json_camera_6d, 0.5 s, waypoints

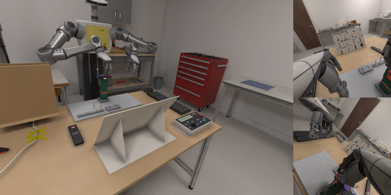R -297 -196 1100, -10 91 41, 83 30 -46, 3, tips 17 40 134, 26 59 135, 7 59 136, -11 46 60. L -140 -209 1174, -41 90 14, -60 -38 70, 20, tips 15 -25 122, 17 -76 124, 7 -47 80, -11 -43 71. Base. Camera 557, 10 -90 -42
{"right": {"position": [-0.297, -0.196, 1.100], "rotation": [0.543, -0.295, 0.787, 0.834, 0.298, -0.464], "gripper": 0.003, "thumb": [0.017, 0.040, 0.134], "index": [0.026, 0.059, 0.135], "middle": [0.007, 0.059, 0.136], "ring": [-0.011, 0.046, 0.060]}, "left": {"position": [-0.140, -0.209, 1.174], "rotation": [-0.687, -0.201, -0.698, -0.600, -0.384, 0.701], "gripper": 0.020, "thumb": [0.015, -0.025, 0.122], "index": [0.017, -0.076, 0.124], "middle": [0.007, -0.047, 0.080], "ring": [-0.011, -0.043, 0.071]}, "base": [0.000, 0.000, 0.000]}

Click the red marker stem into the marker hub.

{"right": {"position": [-0.298, -0.188, 1.102], "rotation": [0.542, -0.286, 0.790, 0.835, 0.292, -0.466], "gripper": 0.000, "thumb": [0.016, 0.049, 0.131], "index": [0.025, 0.055, 0.133], "middle": [0.007, 0.053, 0.133], "ring": [-0.011, 0.045, 0.061]}, "left": {"position": [-0.140, -0.209, 1.174], "rotation": [-0.687, -0.200, -0.698, -0.600, -0.384, 0.701], "gripper": 0.021, "thumb": [0.016, -0.024, 0.122], "index": [0.017, -0.077, 0.123], "middle": [0.007, -0.047, 0.079], "ring": [-0.010, -0.044, 0.071]}, "base": [0.000, 0.000, 0.000]}
